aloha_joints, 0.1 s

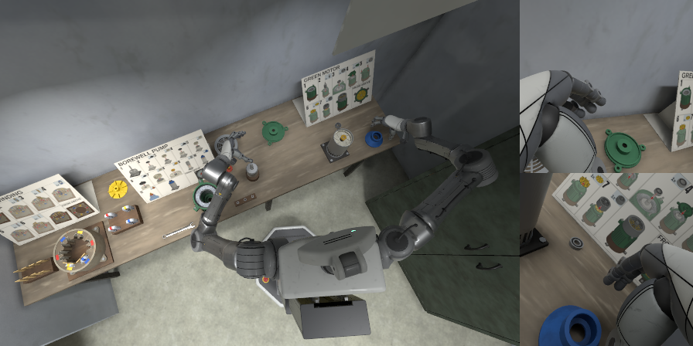R joints 82 73 -133 81 20 20 74, 661 -458 114, 0 0 -100, 80 60 0, 97, tips 10 -5 134, 26 107 135, 7 110 135, -11 43 72. L joints 10 36 1 139 47 -77 71, 555 240 291, 19 -74 -64, -97 -26 0, 104, tips 8 15 130, 25 -117 132, 7 -117 133, -12 -118 128. Torso joints 812. Base. Camera 97 202 1436, 28 -1 -96, -7 -100 -1
[0.171, 0.628, 0.020, 2.420, 0.815, -1.344, 1.235, 1.00, 0.008, 0.015, 0.130, 0.025, -0.117, 0.132, 0.007, -0.117, 0.133, -0.012, -0.118, 0.128, 1.435, 1.277, -2.316, 1.415, 0.342, 0.343, 1.296, 0.93, 0.010, -0.005, 0.134, 0.026, 0.107, 0.135, 0.007, 0.110, 0.135, -0.011, 0.043, 0.072, 0.812, 0.000, 0.000, 0.000]

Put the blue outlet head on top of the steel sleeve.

[0.172, 0.628, 0.020, 2.420, 0.815, -1.344, 1.235, 1.00, 0.008, 0.015, 0.130, 0.025, -0.118, 0.132, 0.007, -0.117, 0.133, -0.012, -0.117, 0.129, 1.348, 1.247, -2.251, 1.375, 0.368, 0.332, 1.251, 0.75, 0.012, 0.006, 0.134, 0.026, 0.096, 0.135, 0.007, 0.099, 0.135, -0.010, 0.043, 0.071, 0.812, 0.000, 0.000, 0.000]
